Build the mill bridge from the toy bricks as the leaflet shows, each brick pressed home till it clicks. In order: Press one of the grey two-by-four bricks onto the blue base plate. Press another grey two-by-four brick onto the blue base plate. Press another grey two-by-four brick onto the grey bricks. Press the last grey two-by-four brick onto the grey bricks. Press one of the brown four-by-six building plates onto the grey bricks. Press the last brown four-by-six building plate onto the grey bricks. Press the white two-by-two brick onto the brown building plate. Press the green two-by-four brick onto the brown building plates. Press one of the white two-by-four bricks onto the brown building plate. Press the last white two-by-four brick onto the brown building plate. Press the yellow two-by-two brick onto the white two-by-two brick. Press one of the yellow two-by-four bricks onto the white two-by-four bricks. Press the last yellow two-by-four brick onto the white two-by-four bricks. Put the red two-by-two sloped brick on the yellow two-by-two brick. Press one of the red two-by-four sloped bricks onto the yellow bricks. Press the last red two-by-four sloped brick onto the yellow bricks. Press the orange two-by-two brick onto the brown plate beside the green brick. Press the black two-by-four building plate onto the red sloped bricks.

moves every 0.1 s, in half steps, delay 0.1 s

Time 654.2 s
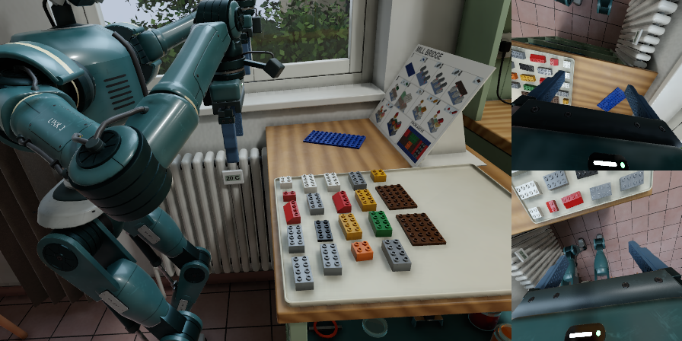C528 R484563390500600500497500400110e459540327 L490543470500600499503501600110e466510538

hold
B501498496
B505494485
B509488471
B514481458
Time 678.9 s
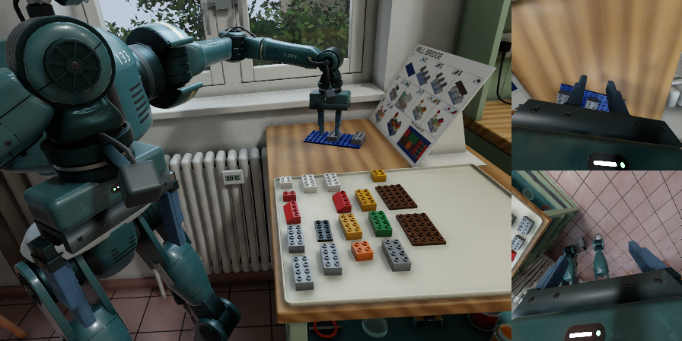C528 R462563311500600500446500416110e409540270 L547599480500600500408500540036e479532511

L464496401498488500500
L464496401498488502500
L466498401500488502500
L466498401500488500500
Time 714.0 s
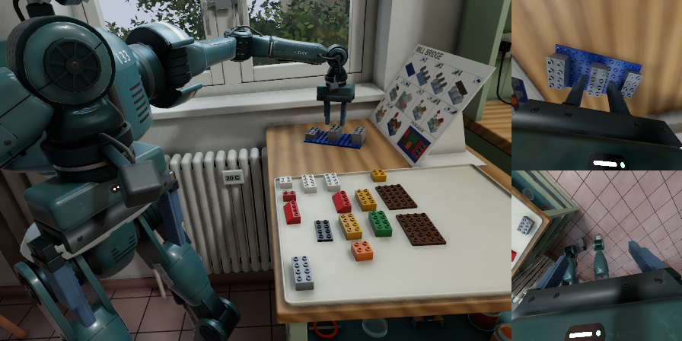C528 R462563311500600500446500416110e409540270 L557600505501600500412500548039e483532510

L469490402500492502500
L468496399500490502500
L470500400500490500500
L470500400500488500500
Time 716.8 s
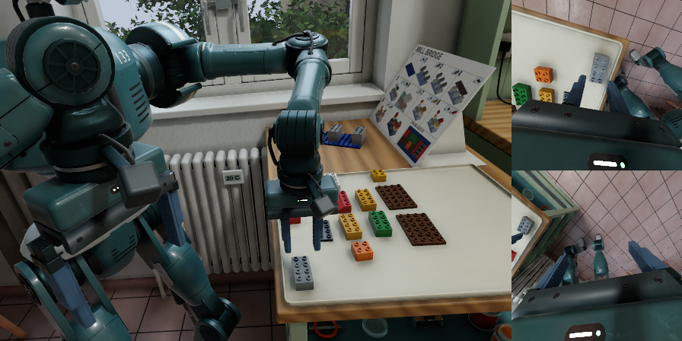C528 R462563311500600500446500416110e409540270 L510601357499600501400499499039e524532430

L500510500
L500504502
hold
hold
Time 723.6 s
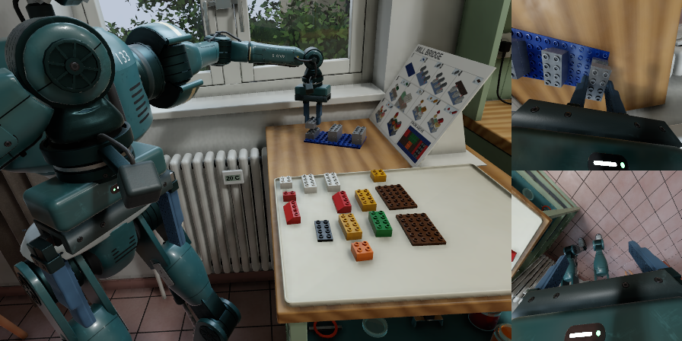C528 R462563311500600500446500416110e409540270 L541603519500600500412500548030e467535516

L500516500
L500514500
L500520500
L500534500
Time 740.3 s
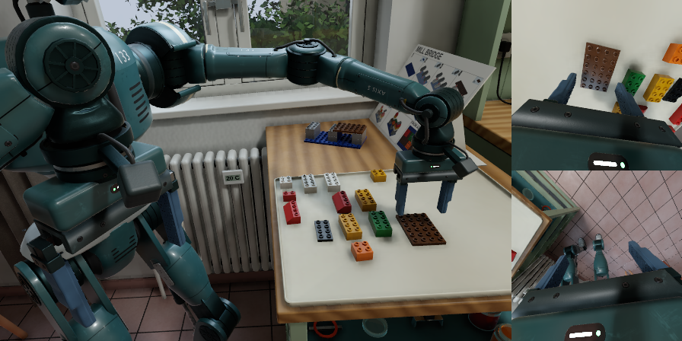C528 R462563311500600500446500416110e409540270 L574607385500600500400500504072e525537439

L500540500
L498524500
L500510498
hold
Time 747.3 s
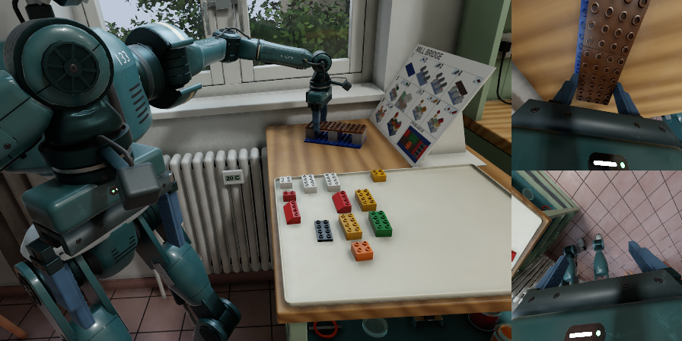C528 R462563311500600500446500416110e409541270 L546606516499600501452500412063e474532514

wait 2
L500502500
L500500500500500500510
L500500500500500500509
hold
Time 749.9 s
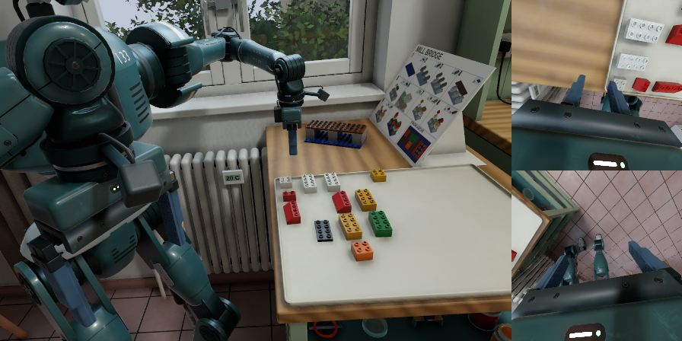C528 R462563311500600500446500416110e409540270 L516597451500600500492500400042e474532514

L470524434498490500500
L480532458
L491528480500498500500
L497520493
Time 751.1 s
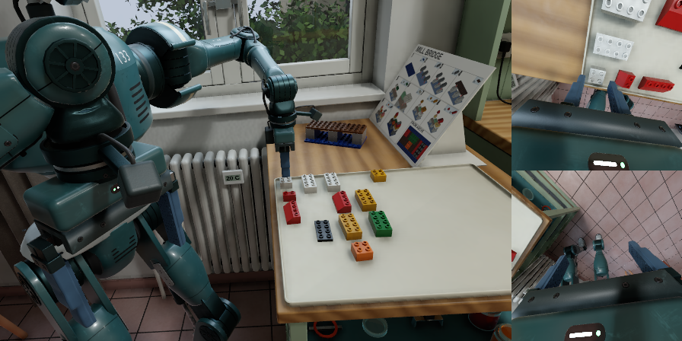C528 R462563311500600500446500416110e409540270 L510604437500600500498500400042e487532507

L500526500
L500532500
L500530500
L500522500
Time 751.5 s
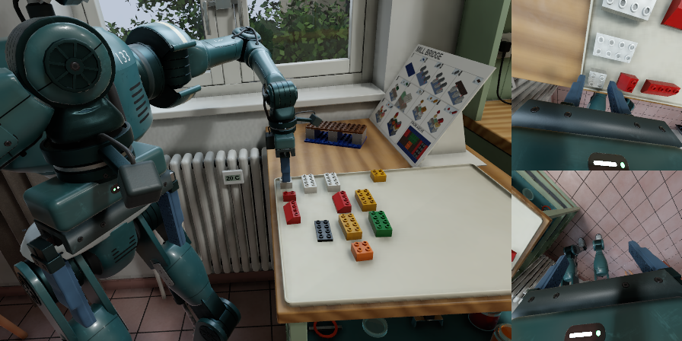C528 R462563311500600500446500416110e409540270 L510609437500600500499500400042e489532506

L500514502
L500506500
hold
hold
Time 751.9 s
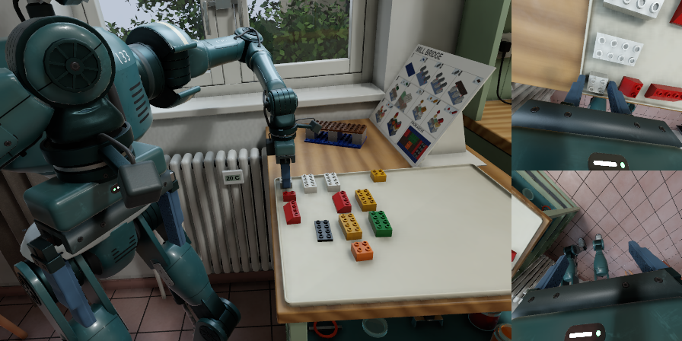C528 R462563311500600500446500416110e409540270 L510612437500600500498500400042e490532506

L500500500500500500460
L500500500500500500460
L500500500500500500460
hold
hold
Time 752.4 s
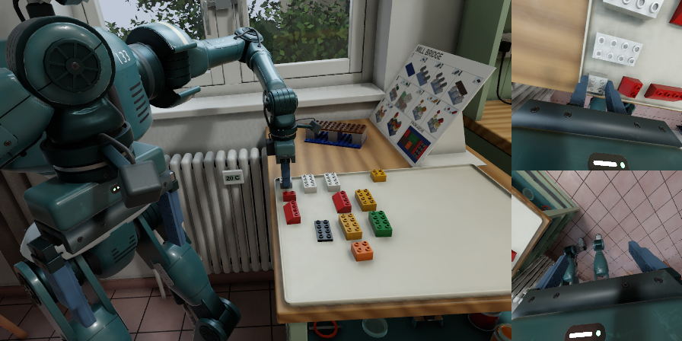C528 R462563311500600500446500416110e409540270 L510612437500600500498500400031e490532506

hold
L500484500
L502466502
L507444507
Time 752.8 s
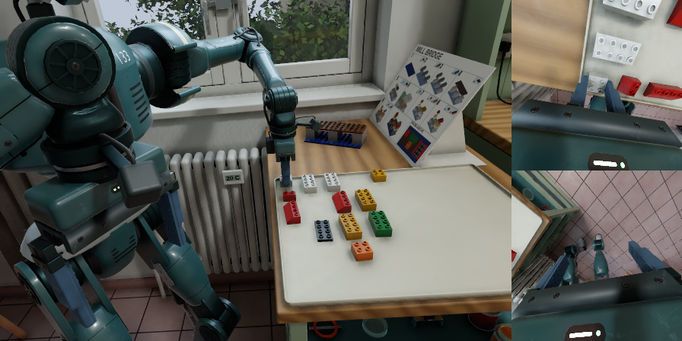C528 R462563311500600500446500416110e409540270 L510610438500600500498500400030e489532506

L516432515500502500500
L537438534500508500500
L558452554500514502500
L569466564500516502500e470506511
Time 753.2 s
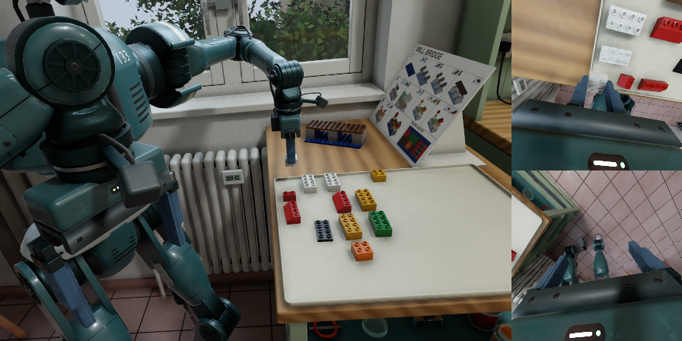C528 R462563311500600500446500416110e409540270 L516596443500600500494500400030e483531509

L574478569500518500500e483508507
L577484571500518498500e491504505
L577488571500518498500
L575490573502518500500
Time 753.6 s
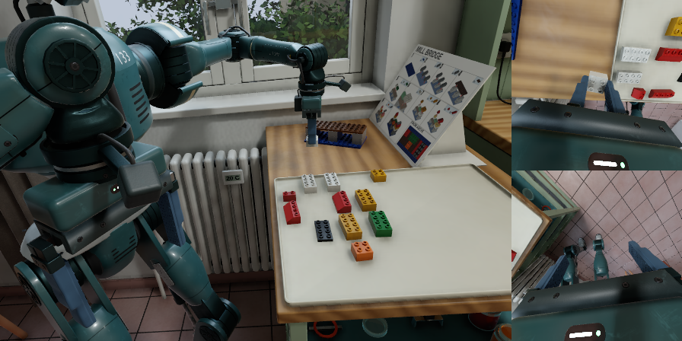C528 R462563311500600500446500416110e409540270 L533591458500600499481499402030e479532511

L575490573502518500500
L577488571500520498500
L579488572500520498500
L577490571502518498500
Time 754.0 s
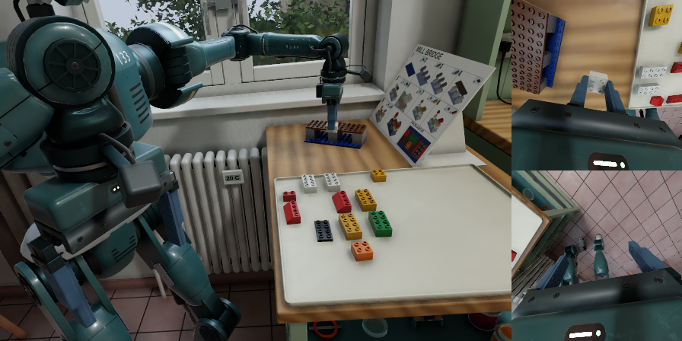C528 R462563311500600500446500416110e409540270 L552588476499600499465499406030e484531509

L577492571502518498500
L577496571502518498500
L576502567502516498500
L560516552
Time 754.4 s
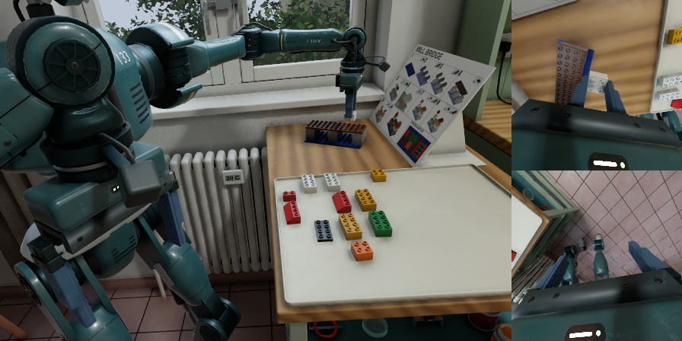C528 R462563311500600500446500416110e409540270 L567587490499600499455499411030e491531505

L539526535502504498500
L519524517
L507518505
L502512500
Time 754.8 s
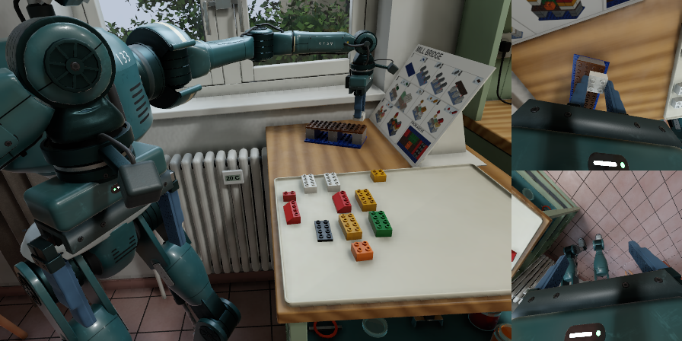C528 R462563311500600500446500416110e409540270 L574592497500600500452500412030e499531499

L500508500
L500506500
hold
hold
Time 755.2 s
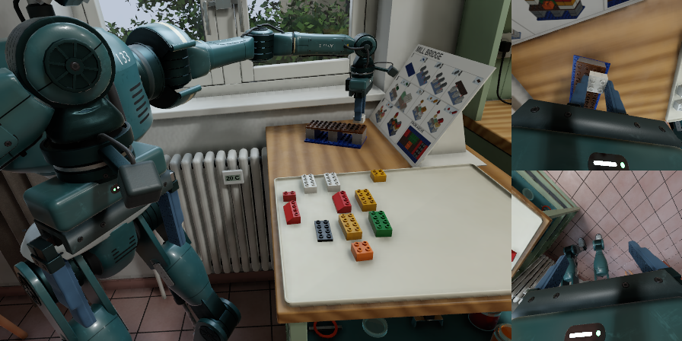C528 R462563311500600500446500416110e409540270 L574594497500600500452500412030e499532498

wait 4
L500514498
L501526496498500498500
L500526498
L498522500
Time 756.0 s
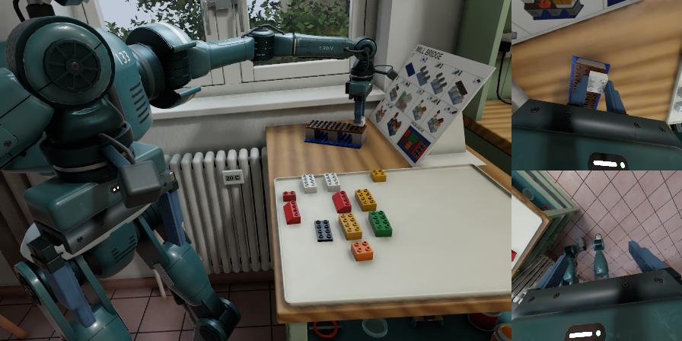C528 R462563311500600500446500416110e409540270 L574597496500600500452500412030e499532498

L500516500
L500514500e504496499
L500518500e504498499
L500526500e504500499
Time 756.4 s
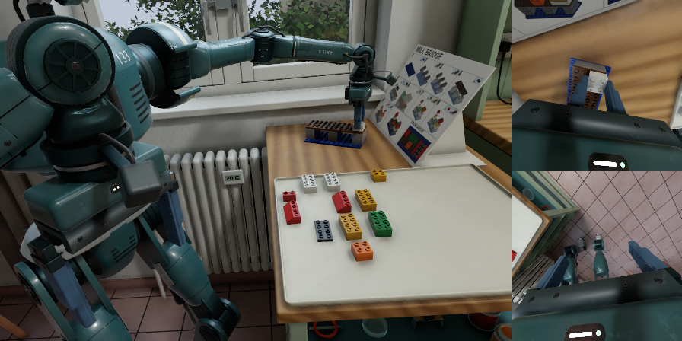C528 R462563311500600500446500416110e409540270 L574600496501600499452500412030e499532498

L500528500500500500500
L500530500498500498500
L500530500500500502500
L500528500503500507500
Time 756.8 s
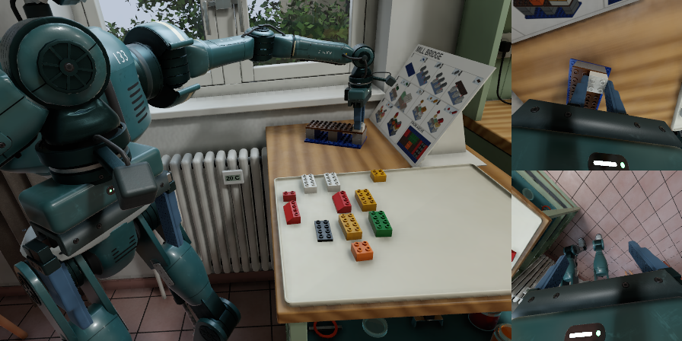C528 R462563310500600500446500416110e409540270 L574601496503600499452500412031e500532498

L500522500
L500516502500500502500
L500514502
hold
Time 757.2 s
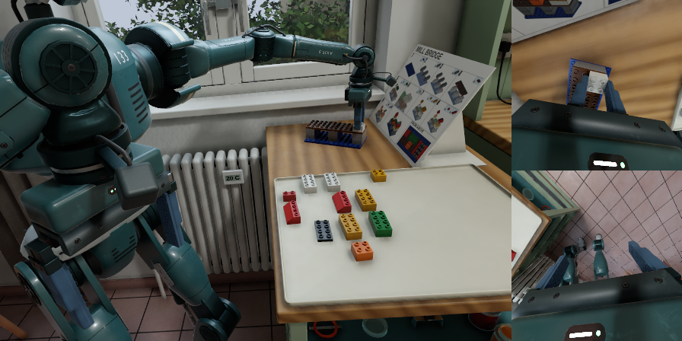C528 R462563311500600500446500416110e409540270 L574601496502600499452500412030e500532498

hold
L500508500
L500502500500502502510
L500500500500502502509
L500500500
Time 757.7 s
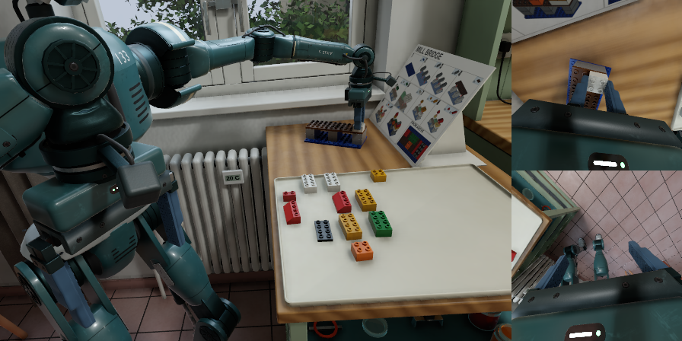C528 R462563311500600500446500416110e409540270 L574601496501600500452500412033e500532498

hold
L500498500
L500486500
L501472496
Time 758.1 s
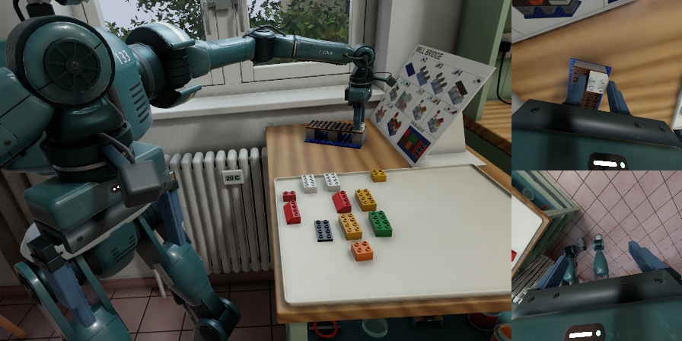C528 R462563311500600500446500416110e409540270 L574600496501600500452500412039e500532498

L495464481500498500500
L492464460500498500534
L489476431500496500500
L487486409500492500500
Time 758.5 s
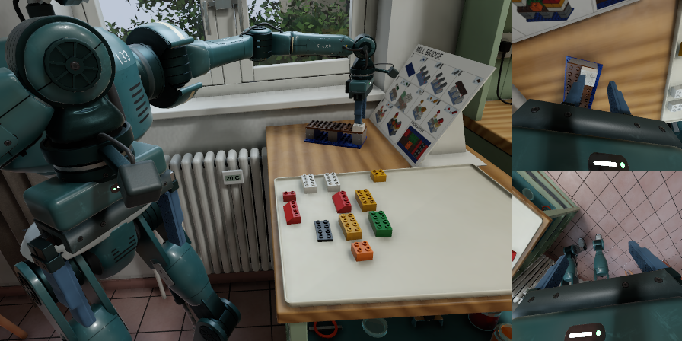C528 R462563311500600500446500416110e409540270 L573593490501600499453500412046e498531499

L484494400500488500500
L484500400500488502500
L484502400500488502500
L484502400500486500500
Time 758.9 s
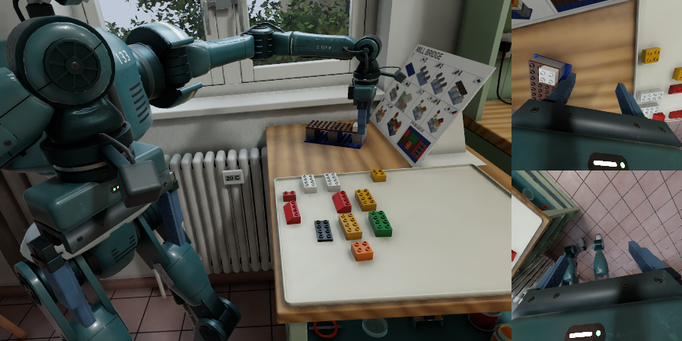C528 R462563311500600500446500416110e409540270 L569592468501600500460500408073e499531498

L484502400500486500500
L484504400500488502500e531494471
L484504400500488502500e532494467
L484502400500488500500e532496463
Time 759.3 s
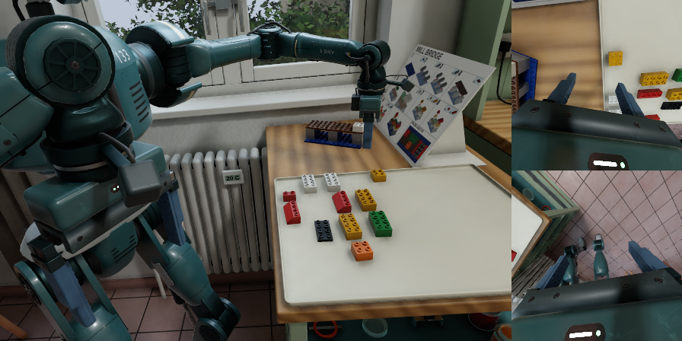C528 R462563311500600500446500416110e409540270 L565593446500600500470500405073e505530493

Re502500500 L484502400500486500500e534496455
L484502400498486500500
L484500400498488500500
L484502400500488500500
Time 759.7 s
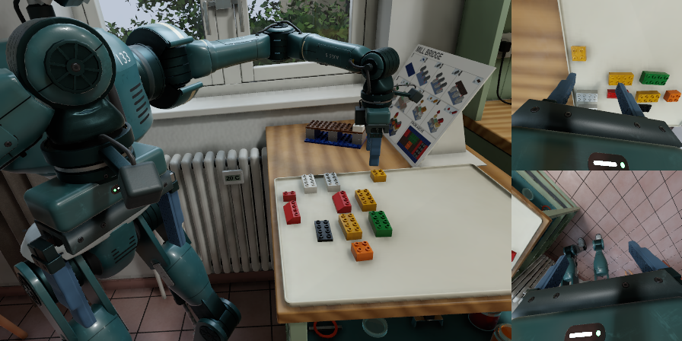C528 R462563311500600500446500416110e409540270 L562593423500600500480500402073e513529483

L486504400500488500500
L486506400500488500500
L484512402500488500500
L485520408500490500500
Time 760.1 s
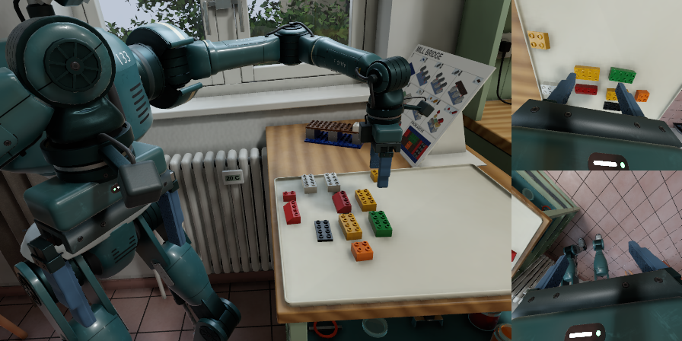C528 R462563311500600500446500416110e409539270 L558594401500600500489501401073e520530468

L489530429
L493538456498498500500
L497532481
L499520494
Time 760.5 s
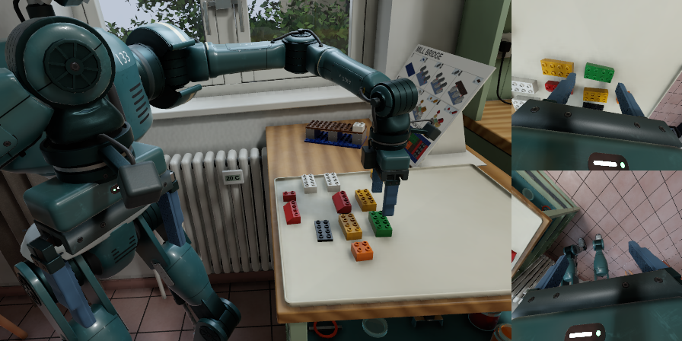C528 R462563311500600500446500416110e409540270 L555602388500600500493500400073e524533455

L502510500
hold
hold
L500500500
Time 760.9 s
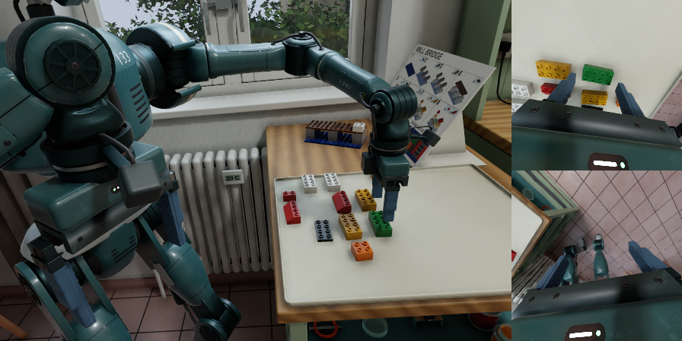C528 R462563311500600500446500416110e409540270 L556603388500600500493500400073e524534455

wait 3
L498512498e501496496
L497524495502498500500
L498536498
L498544500
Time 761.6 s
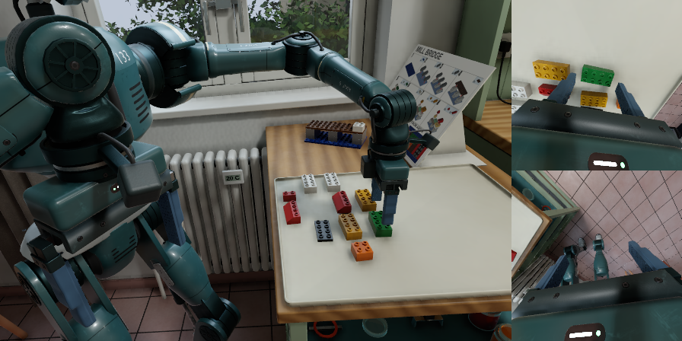C528 R462563311500600500446500416110e409539270 L555607387500600500494500400073e524535453

L500536500
L500522500
L500510500
hold
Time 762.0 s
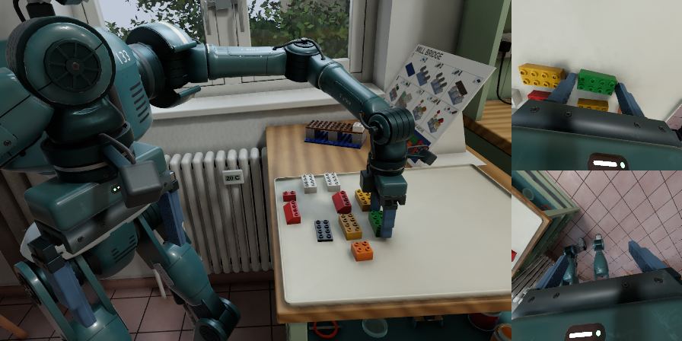C528 R462563311500600500446500416110e409539270 L555613387500600501494501400073e524537452

hold
L500500500500500500460
L500500500500500500460
L500500500500500500460
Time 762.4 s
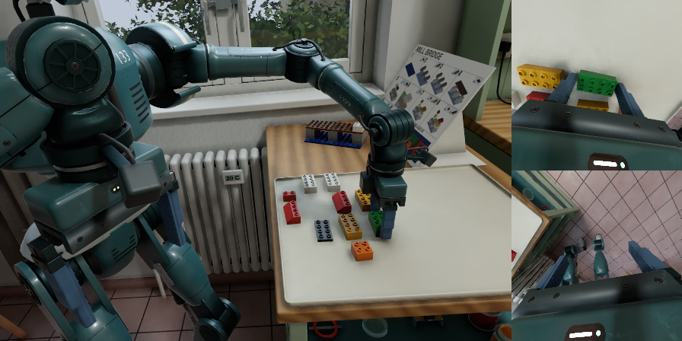C528 R462563311500600500446500416110e409539270 L555614387500600501494501400068e524537452

L500500500500500500490
L500500500500500500490
L500500500500500500490
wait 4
L500484500
L500466502
